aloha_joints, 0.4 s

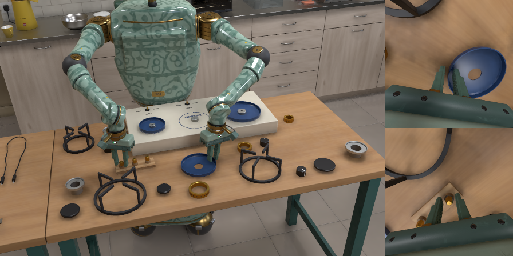R joints 91 13 -110 59 -107 83 -144, 578 -114 36, 0 -1 -100, -24 -97 1, 28. L joints 85 41 -103 84 106 -73 99, 534 234 16, 7 -11 -99, 56 -82 13, 18. Torso joints 352. Base. Camera 1799 192 947, -85 -2 -53, 0 100 -4
[1.491, 0.713, -1.798, 1.459, 1.843, -1.273, 1.727, 0.17, 1.589, 0.225, -1.921, 1.024, -1.869, 1.441, -2.513, 0.26, 0.352, 0.000, 0.000, 0.000]

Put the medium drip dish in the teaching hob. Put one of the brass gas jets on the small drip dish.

[1.490, 0.712, -1.797, 1.454, 1.845, -1.274, 1.724, 0.00, 1.589, 0.224, -1.921, 1.023, -1.868, 1.441, -2.514, 0.26, 0.352, 0.000, 0.000, 0.000]
